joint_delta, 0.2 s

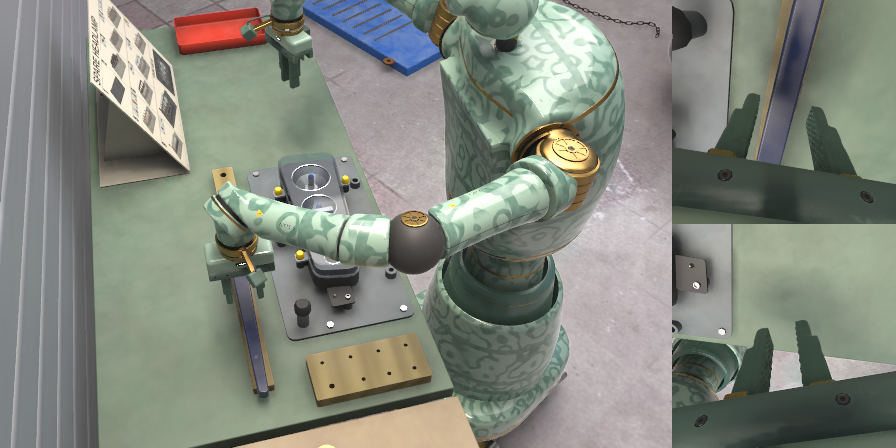R joints 115 60 -85 115 -122 127 -10, 452 -277 173, 0 0 -100, 37 -93 0, 22. L joints 108 25 -101 64 130 -102 -21, 635 196 66, 0 0 -100, 100 -1 0, 44. Torso joints 238. Base. Camera 677 1020 1083, -17 -67 -72, -97 24 0

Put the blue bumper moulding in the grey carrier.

L475498498501469526498500 B500500500
